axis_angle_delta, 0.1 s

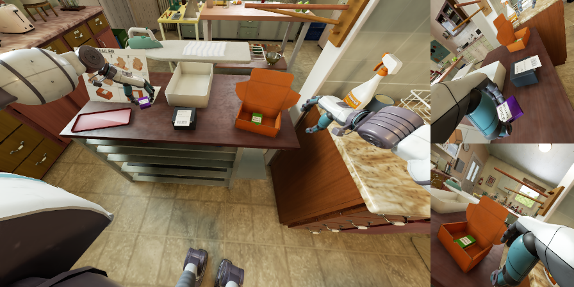R 708 -214 190, 33 21 -92, 87 31 38, 74, tips 22 10 153, 29 106 155, 6 105 155. L 655 578 133, 5 5 -100, -69 72 0, 48, tips 22 -22 153, 30 -91 154, 5 -90 155. Base. Head 18 55. Camera 178 22 624, 55 18 -82, 31 -95 0

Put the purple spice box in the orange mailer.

right position: 0.0 0.0 0.0; gripper: 7.5; thumb: 0.0 -0.1 0.0; index: 0.0 0.0 0.0; middle: 0.0 0.0 0.0
left position: 1.3 -5.2 -0.2; rotation: 0.04 -0.12 -0.99 4.0; gripper: 3.3; thumb: 0.0 -1.0 -0.1; index: 0.0 0.6 -0.1; middle: 0.0 0.5 -0.1
base: 0.0 0.0 0.0
